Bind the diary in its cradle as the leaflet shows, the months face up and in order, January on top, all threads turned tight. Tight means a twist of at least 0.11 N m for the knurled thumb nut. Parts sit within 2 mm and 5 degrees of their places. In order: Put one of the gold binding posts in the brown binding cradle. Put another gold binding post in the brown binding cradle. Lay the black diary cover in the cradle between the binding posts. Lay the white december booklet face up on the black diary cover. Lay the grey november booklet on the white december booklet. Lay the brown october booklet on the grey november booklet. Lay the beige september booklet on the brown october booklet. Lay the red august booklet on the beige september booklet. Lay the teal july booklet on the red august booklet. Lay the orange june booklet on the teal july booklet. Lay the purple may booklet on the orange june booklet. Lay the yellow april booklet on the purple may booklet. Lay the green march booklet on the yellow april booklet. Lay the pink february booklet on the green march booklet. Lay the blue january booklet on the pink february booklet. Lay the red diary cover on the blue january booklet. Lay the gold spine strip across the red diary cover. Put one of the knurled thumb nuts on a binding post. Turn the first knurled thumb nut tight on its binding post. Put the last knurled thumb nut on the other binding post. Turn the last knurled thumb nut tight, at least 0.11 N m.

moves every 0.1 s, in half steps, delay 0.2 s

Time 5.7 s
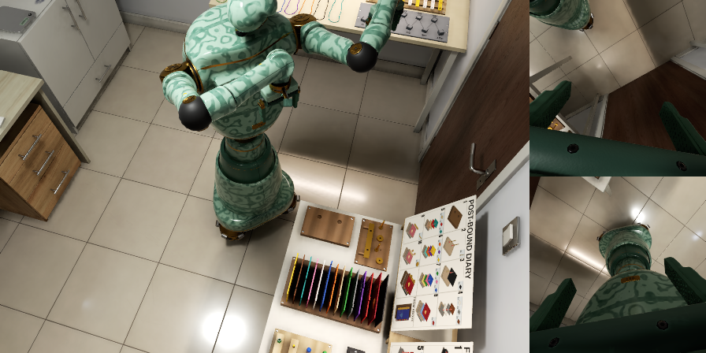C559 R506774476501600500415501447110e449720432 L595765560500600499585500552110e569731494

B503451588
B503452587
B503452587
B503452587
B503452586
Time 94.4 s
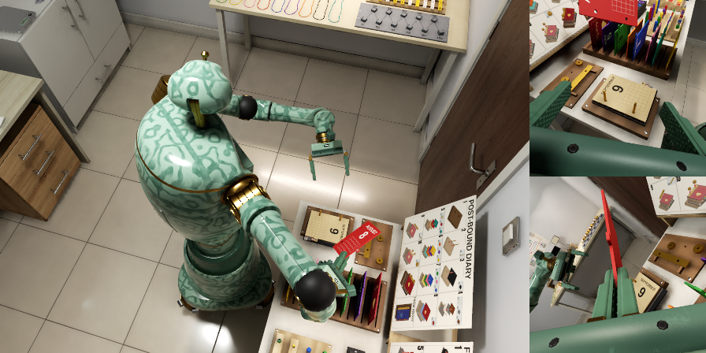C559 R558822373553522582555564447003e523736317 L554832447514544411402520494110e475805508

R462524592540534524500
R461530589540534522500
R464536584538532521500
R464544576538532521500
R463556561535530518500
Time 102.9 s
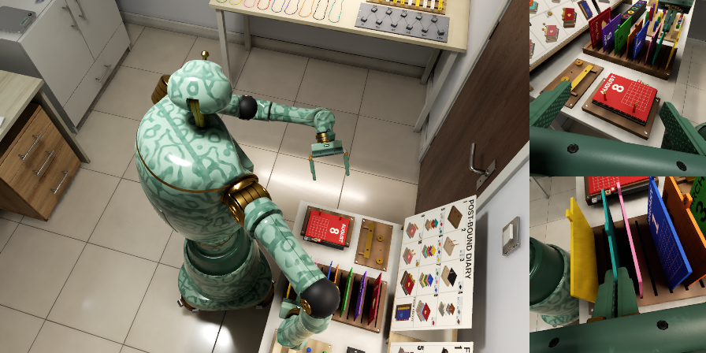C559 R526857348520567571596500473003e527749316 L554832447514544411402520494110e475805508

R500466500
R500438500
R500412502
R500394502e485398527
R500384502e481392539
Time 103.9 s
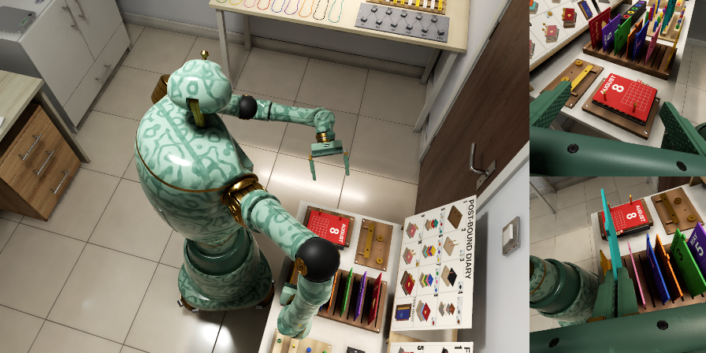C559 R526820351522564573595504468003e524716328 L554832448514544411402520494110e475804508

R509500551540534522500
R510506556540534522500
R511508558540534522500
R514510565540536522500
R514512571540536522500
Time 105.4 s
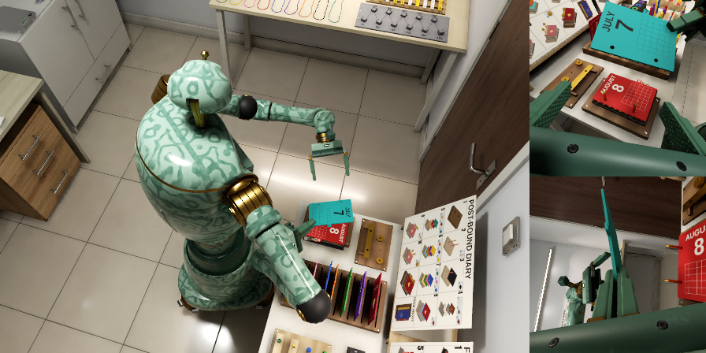C559 R537832406580505560516595471003e525789323 L554832447514544411402520494110e475804508

R500576518523522514500
R498578508518518512500
R498566501512510509500
R498550500507506506500e495526523
R499532498
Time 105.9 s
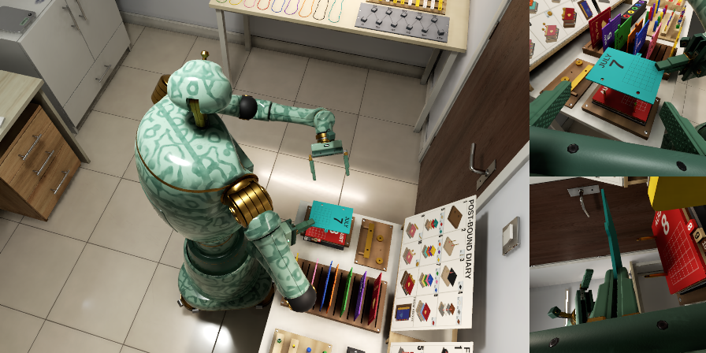C559 R538852412589504545500600491003e519810334 L554832447514544411402520494110e475804508

R500516500
R498506500500500500500
hold
hold
hold
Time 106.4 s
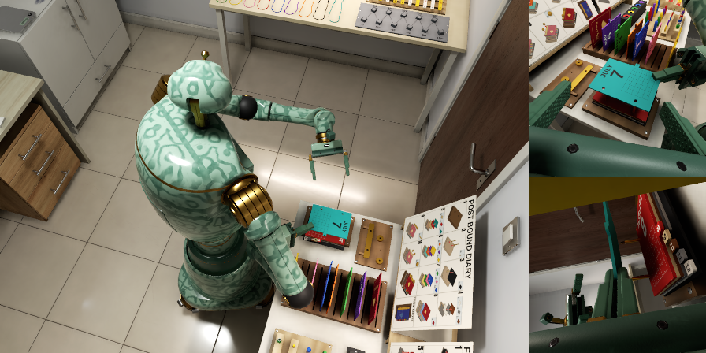C559 R538857411590504544499600493003e518812337 L554832447514544411402520494110e475805508

hold
R498502500
R498504500
R498508500
R498510500
R498510500
R498510500
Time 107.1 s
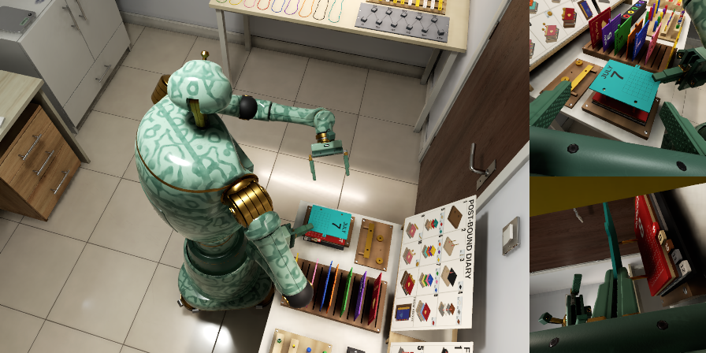C559 R538858411590504544499600493003e518813337 L554832447514544411402520494110e475805508

R498510500
R500510500
R500510500498498500500
R500510500496498499500
R500510500494500501500
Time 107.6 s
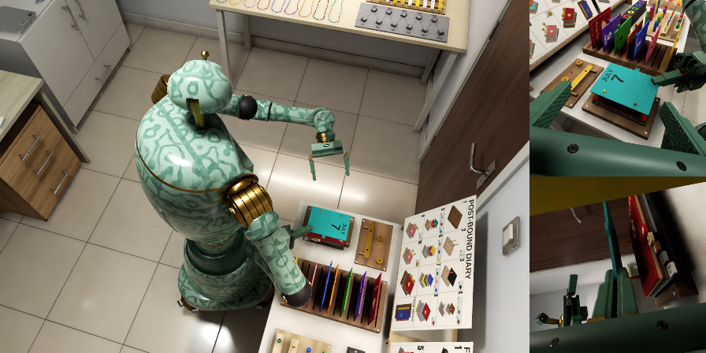C559 R537861411590504544499600492003e517814338 L554832447514544411402520494110e475805508

R500512502491500502500
R500512502489500504500
R500510500489500504500
R498508500493500503500
R498504501496500501500
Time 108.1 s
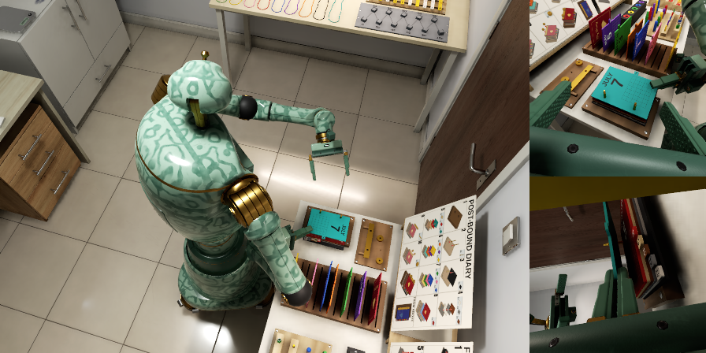C559 R538865411589510544497599484003e518814339 L554832447514544411402520494110e475805508

hold
R500500500
hold
hold
R500498500500500500510
hold
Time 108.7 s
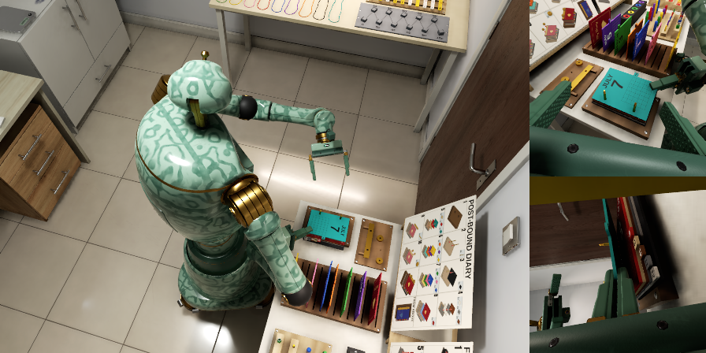C559 R538865412589511543496598482003e517814339 L554832447514544411402520494110e475805508

hold
hold
R497500497
R492500492
R483496486
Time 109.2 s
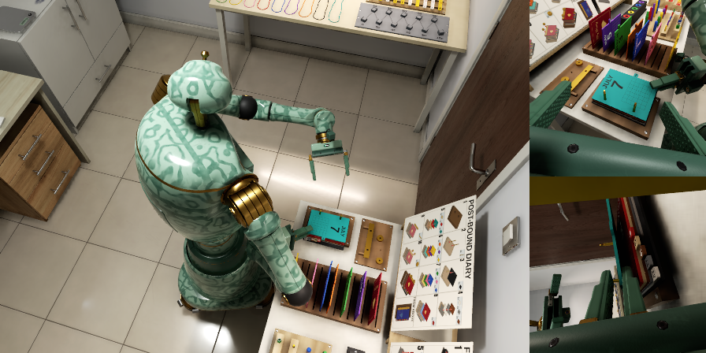C559 R538865412589511543496598482013e518814339 L554832447514544411402520494110e475805508

R476490480499498498500
R474474481495496497500
R473452485491490494500
R476426496486484491500
R480402506480480487500e523446462
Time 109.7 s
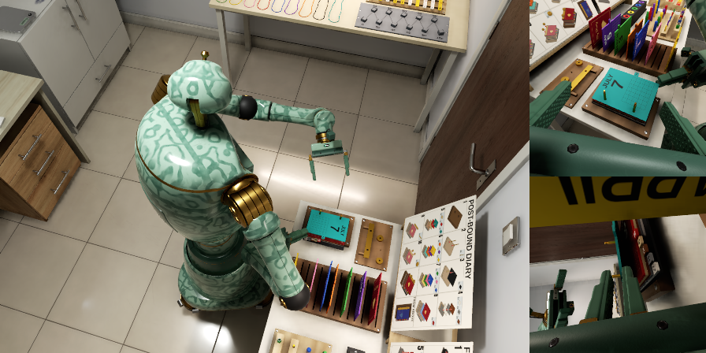C559 R532861408588512545498598479013e516813335 L554832447514544411402520494110e475805508

R488394506475476484500
R496400493473472483500
R503418468469470483500
R512442441468466480500
R519464420466464478500
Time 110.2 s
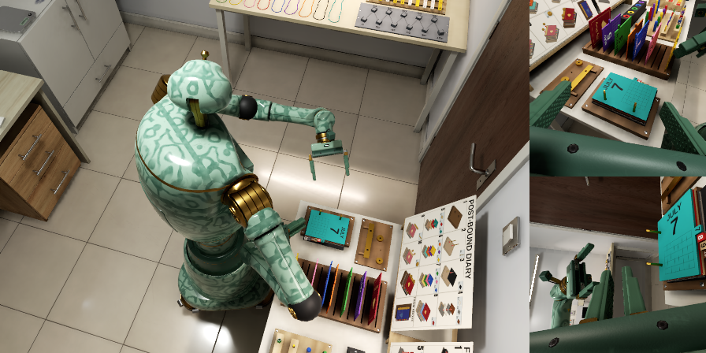C559 R529835405577514562518588457013e523789321 L554832447514544411402520494110e475804508

R525478403464462477500
R527484395462462477500
R527486395462464479500
R526492397464464479500
R525502401464464479500
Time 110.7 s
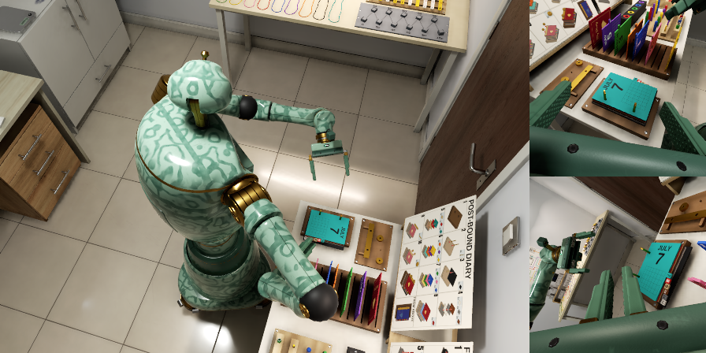C559 R534829382558524578549566443013e527755316 L554832447514544411402520494110e475805508

R523516403462464479500
R520528406462464477500
R517536411464464479500
R516542413462464479500
R518546416462464479500
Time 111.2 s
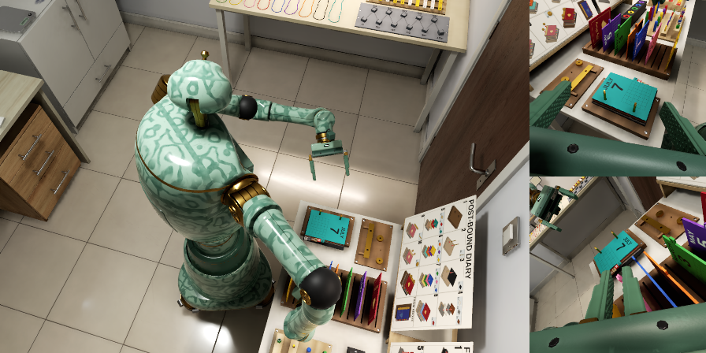C559 R540833355537543582578533448013e526737319 L554832447514544411402520494110e475805508

R517548420464466479500
R515546438469472483500
R515544462477480486500
R512542491483486492500
R512538517493494496500
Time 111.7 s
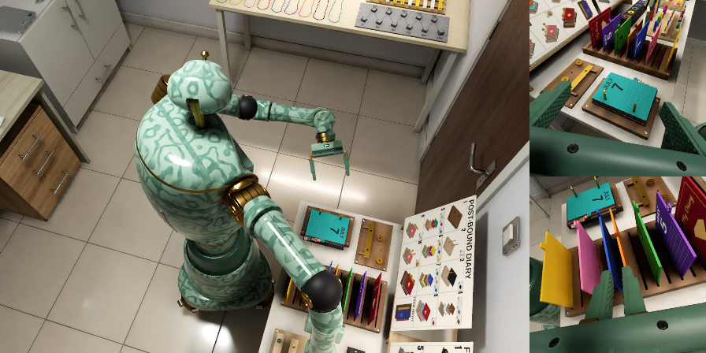C559 R545845335522563574595504469013e527741318 L554832447514544411402520494110e475805508

R510536529
R509532533498500500500
R506524528
R504516519
R504508511
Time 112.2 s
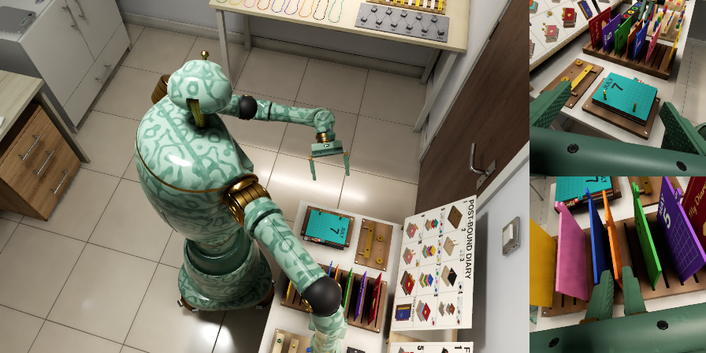C559 R548855340520567572596499473013e528748317 L554832447514544411402520494110e475805508

R501504504
hold
hold
hold
R498498500500500500487
hold
